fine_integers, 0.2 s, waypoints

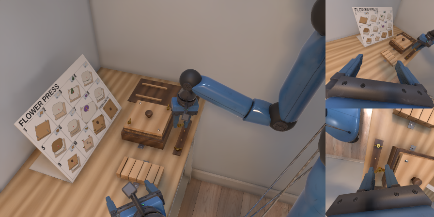R 453 -228 904, 12 0 -99, 90 42 11, 31. L 471 206 1073, 61 -62 -50, -71 -70 0, 94. Base. Camera 265 556 1757, 23 -68 -69, -95 -31 0
45279,-22843,90386,16364,25577,942,3072,47116,20565,107309,22450,-9316,12922,9400,0,0,0

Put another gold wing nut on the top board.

48524,-24136,92312,12539,27447,953,2566,47167,20553,107287,22459,-9316,12913,9400,-3,-9,-1
